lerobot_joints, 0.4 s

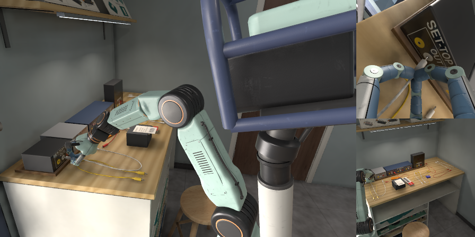R joints 27 14 96 54 26 -5, 627 -215 42, 68 -3 -73, 33 -88 35, 1, tips 0 -10 133, 4 3 130, -8 6 133. Torso joints 18. Base. Camera 157 496 569, 5 -92 -39, -99 -9 7
{"j1.pos": 26.6, "j2.pos": 13.6, "j3.pos": 95.9, "j4.pos": 54.1, "j5.pos": 25.7, "j6.pos": -5.0, "grip.pos": 0, "thumb_x.pos": 0.0, "thumb_y.pos": -9.8, "thumb_z.pos": 133.0, "index_x.pos": 4.3, "index_y.pos": 2.6, "index_z.pos": 129.9, "middle_x.pos": -8.2, "middle_y.pos": 6.1, "middle_z.pos": 133.5, "t1.pos": 17.9, "forward.pos": 0.0, "left.pos": 0.0, "turn_left.pos": 0.0}

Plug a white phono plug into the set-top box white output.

{"j1.pos": 26.4, "j2.pos": 14.2, "j3.pos": 95.0, "j4.pos": 53.4, "j5.pos": 25.7, "j6.pos": -4.1, "grip.pos": 0, "thumb_x.pos": 0.0, "thumb_y.pos": 1.7, "thumb_z.pos": 124.5, "index_x.pos": -4.8, "index_y.pos": -2.5, "index_z.pos": 122.9, "middle_x.pos": 5.8, "middle_y.pos": -3.0, "middle_z.pos": 121.6, "t1.pos": 17.9, "forward.pos": 0.0, "left.pos": 0.0, "turn_left.pos": 0.0}
